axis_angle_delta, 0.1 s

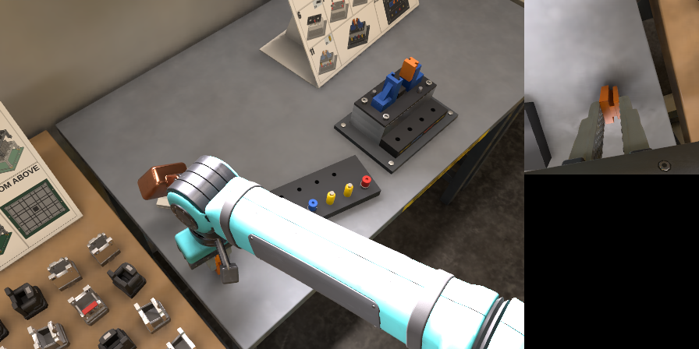R 679 -19 47, 0 0 -100, 34 94 0, 17. Camera 428 200 823, 32 -44 -84, -81 -59 0

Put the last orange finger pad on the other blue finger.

position: -0.1 -0.3 4.0; rotation: 0.01 -0.99 0.13 0.1; gripper: 0.0
